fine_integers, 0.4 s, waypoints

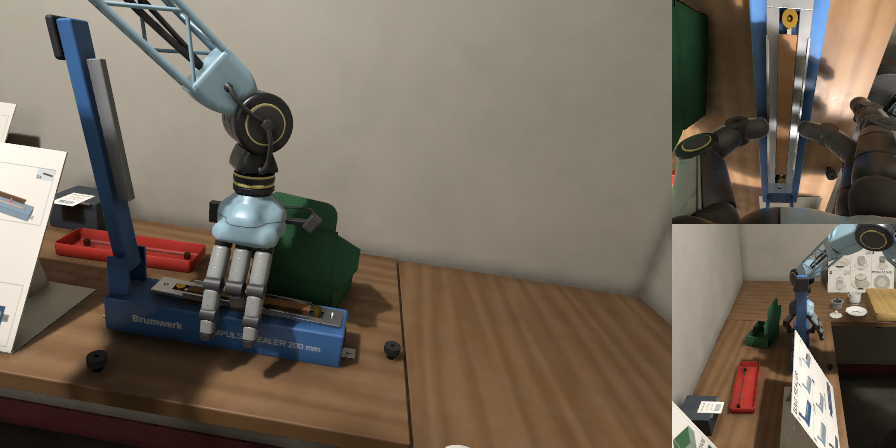R 700 -1 78, 0 -2 -100, -94 -33 1, 35, tips 0 -31 159, 30 95 176, 0 28 160, -30 95 176. Camera 201 -344 437, 87 36 -34, 43 -90 12
70001,-73,7795,25481,-18131,174,3509,0,-3070,15860,3035,9486,17645,0,2769,16049,-3034,9511,17582

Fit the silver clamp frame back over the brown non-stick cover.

70030,-61,7097,25478,-18132,198,2014,0,-2083,15434,3034,9508,17642,0,1174,15324,-3034,9483,17594
